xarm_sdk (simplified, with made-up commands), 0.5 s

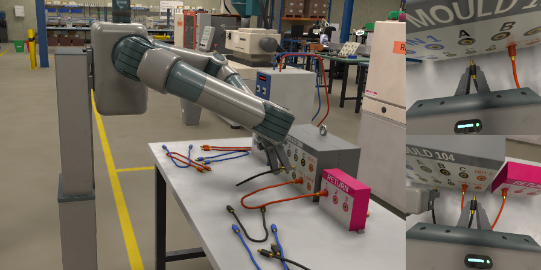R 658 -131 990, 50 0 -86, 1 -100 0, 17. L 698 33 907, 34 0 -94, 0 -100 0, 17. Base. Camera -99 -1466 1544, 29 92 -28, 96 -29 3
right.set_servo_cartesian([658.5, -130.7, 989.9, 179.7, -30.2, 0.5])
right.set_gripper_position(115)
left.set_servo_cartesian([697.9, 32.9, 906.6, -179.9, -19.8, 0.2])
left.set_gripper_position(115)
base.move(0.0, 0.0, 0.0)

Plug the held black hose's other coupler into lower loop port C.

right.set_servo_cartesian([658.2, -130.8, 990.1, 179.7, -30.1, 0.6])
right.set_gripper_position(0)
left.set_servo_cartesian([723.4, 33.2, 906.8, -179.9, -20.3, 0.2])
left.set_gripper_position(0)
base.move(0.1, 0.1, 0.0)
